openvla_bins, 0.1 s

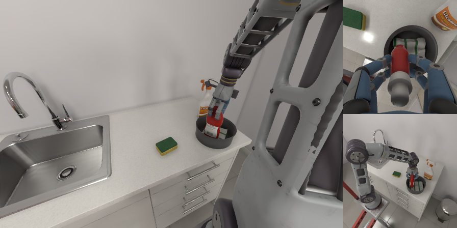R 212 -3 579, -7 80 60, 63 -43 64, 32, tips 19 -23 146, 18 24 146, -18 25 146, -18 -24 145. Camera 488, 0 -84 -55

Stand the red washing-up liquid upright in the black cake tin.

128 133 131 128 128 128 34 128 126 129 128 131 130 128 131 130 128 125 130
